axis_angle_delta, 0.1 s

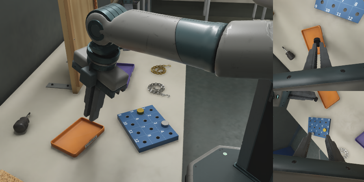R 478 -237 210, 22 51 -83, -21 -81 -55, 45. L 661 -145 101, 11 -27 -96, -25 92 -29, 9. Camera 892 385 535, -48 -69 -54, -81 58 -1

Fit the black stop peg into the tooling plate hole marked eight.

right position: 0.2 2.9 -0.2; rotation: 0.89 -0.22 -0.39 12.0; gripper: 3.9
left position: -2.1 1.1 1.5; rotation: -0.64 0.75 0.17 11.7; gripper: 0.0
